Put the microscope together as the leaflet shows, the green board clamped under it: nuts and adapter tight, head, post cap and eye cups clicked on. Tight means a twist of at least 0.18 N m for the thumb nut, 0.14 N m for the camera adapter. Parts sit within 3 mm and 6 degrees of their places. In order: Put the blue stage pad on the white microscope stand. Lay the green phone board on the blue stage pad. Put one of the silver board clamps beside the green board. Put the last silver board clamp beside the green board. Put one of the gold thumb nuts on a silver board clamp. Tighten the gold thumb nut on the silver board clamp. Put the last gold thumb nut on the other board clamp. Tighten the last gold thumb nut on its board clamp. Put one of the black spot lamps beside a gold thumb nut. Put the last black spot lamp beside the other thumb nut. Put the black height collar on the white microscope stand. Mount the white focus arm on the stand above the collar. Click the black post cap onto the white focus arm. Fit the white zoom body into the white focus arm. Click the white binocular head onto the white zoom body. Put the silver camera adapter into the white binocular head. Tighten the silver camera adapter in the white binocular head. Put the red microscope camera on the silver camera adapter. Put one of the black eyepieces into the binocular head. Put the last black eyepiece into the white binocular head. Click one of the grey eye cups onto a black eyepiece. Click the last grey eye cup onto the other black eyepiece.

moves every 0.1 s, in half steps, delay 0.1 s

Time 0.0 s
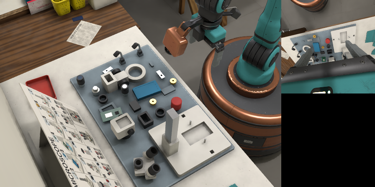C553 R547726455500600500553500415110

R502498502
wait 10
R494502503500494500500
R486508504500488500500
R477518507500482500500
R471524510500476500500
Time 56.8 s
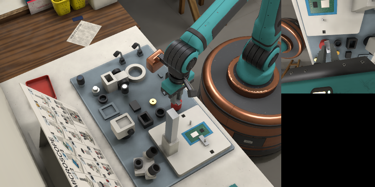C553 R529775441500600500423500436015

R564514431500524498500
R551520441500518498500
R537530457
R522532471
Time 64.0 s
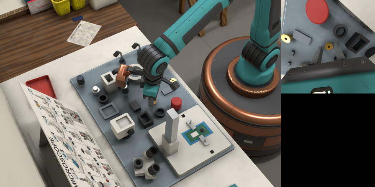C553 R507794456500600500476500403038

hold
hold
hold
R500498500500500500494
R500498498
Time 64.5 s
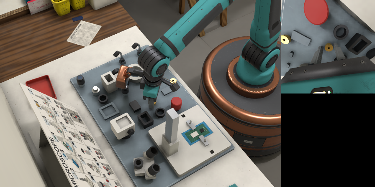C553 R507795455500600500476500403038

hold
hold
R502498500
hold
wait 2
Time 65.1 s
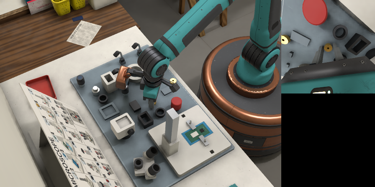C553 R507795455500600500476500403032

hold
R502498502500500500468
hold
hold
hold
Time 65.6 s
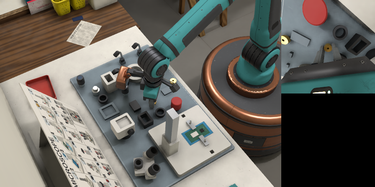C553 R508795455500600500476500403025

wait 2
R500484502
R500470502
R498452500
R500444498
R509438493500496500500
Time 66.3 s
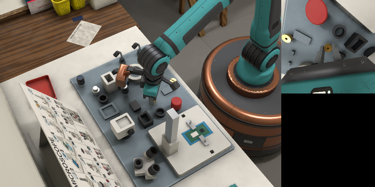C553 R507791455500600500476500403025

R526440485500492500500
R550450467500486500500
R571464453500480500500
R581476443500476500500
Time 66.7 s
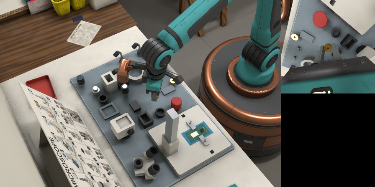C553 R511781452500600500480500402025

R581482443500476498500
R582486445500476498500
R580490445498476498500
R574494446498474500500
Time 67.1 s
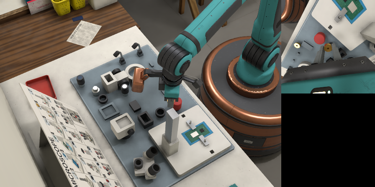C553 R525778442500600501494501400025

R562500450498474500500
R549506455500476500500
R536510463500478498500
R526514470500482498500
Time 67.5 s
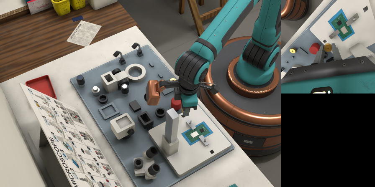C553 R536778433500600500510500400025

R518518480498486498500
R513520488
R506518497
R502510502500500500500
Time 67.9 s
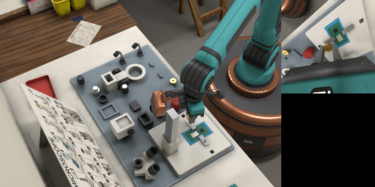C553 R540781429501600500519500402025

hold
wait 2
R500498502
R502500502
R500502502
